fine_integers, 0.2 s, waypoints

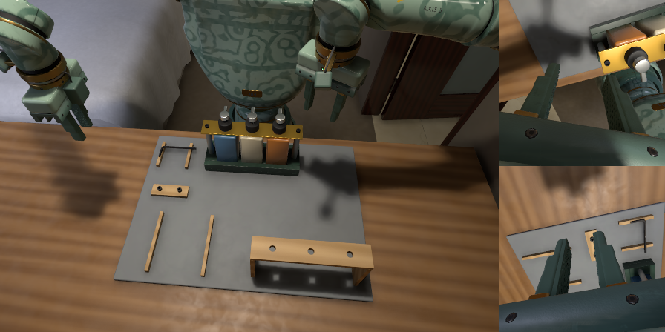R 498 -276 236, 1 -1 -100, -100 -9 -1, 25. L 387 177 249, 0 0 -100, -43 -90 0, 46. Base. Camera 853 119 695, -57 -11 -82, -17 99 -1
49756,-27616,23625,-23116,21208,-202,2451,38725,17675,24891,30627,-6883,18,4593,0,0,0

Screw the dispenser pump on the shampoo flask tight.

49763,-27663,23623,-23115,21210,-206,2451,41019,23904,24194,30700,-6877,-19,4593,-5,-4,-1
